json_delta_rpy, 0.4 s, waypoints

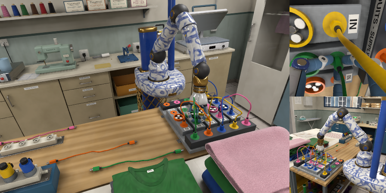R 545 28 66, 16 -12 -98, 83 -52 20, 19, tips 0 -18 144, 15 9 143, -14 9 143. Base. Camera 1168 -388 612, -85 21 -48, 27 96 -7

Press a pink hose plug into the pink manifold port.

{"arm": {"position": {"x": -1.8, "y": 1.2, "z": 9.3}, "grip": 0.24, "thumb": {"thumb_x": 0.0, "thumb_y": -7.6, "thumb_z": 2.8}, "index": {"index_x": 6.3, "index_y": 3.4, "index_z": 3.6}, "middle": {"middle_x": -7.1, "middle_y": 3.7, "middle_z": 3.4}}}
